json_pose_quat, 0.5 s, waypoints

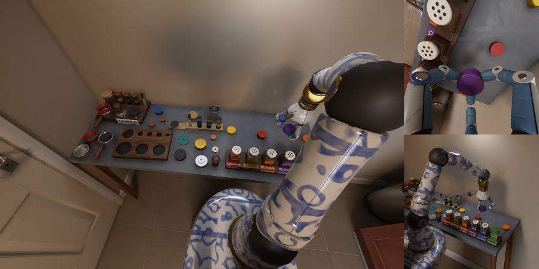R 476 -161 961, 2 0 -100, 100 0 2, 40, tips 0 -30 135, 24 12 132, -24 12 132. Base. Camera 12 159 1519, 58 7 -81, 11 -99 0
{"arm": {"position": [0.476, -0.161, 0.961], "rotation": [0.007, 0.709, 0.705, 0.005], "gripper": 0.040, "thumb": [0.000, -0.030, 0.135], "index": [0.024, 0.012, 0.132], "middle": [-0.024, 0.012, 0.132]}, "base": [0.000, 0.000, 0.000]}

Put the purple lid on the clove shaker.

{"arm": {"position": [0.379, -0.164, 0.965], "rotation": [0.000, 0.709, 0.705, 0.002], "gripper": 0.025, "thumb": [0.000, -0.028, 0.134], "index": [0.017, 0.010, 0.129], "middle": [-0.016, 0.010, 0.129]}}
